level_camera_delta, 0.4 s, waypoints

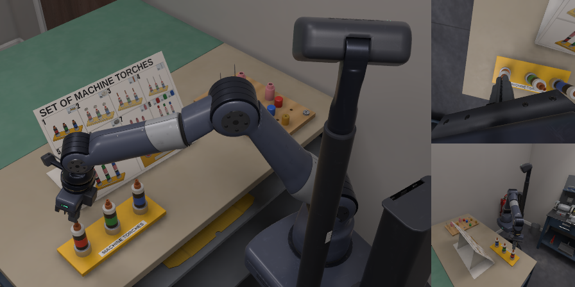R -335 993 834, -23 97 6, 26 0 97, 2. Base. Camera 1147, 0 67 74, 100 0 0

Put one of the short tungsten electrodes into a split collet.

R500500500500500501513 B500500500
